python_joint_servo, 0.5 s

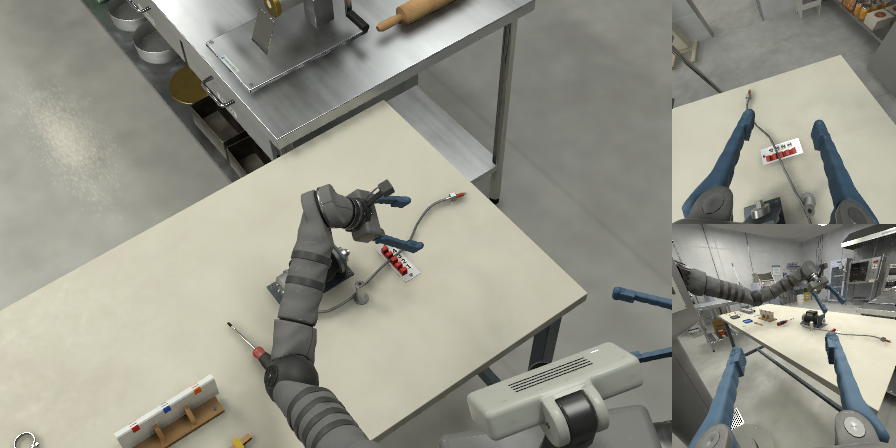R joints -10 33 29 123 -89 99 -91, 366 -246 207, 25 97 -7, 97 -24 7, 124. L joints 61 24 -36 71 -127 96 -93, 703 97 172, 24 -70 -67, -96 -7 -26, 90. Camera -467 284 1726, 61 -2 -79, -13 -99 -8
right.servo_j([-0.181, 0.571, 0.502, 2.152, -1.554, 1.731, -1.588])
right.gripper.move(0.124)
left.servo_j([1.063, 0.427, -0.626, 1.237, -2.224, 1.669, -1.617])
left.gripper.move(0.090)

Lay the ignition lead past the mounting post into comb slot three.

finish()
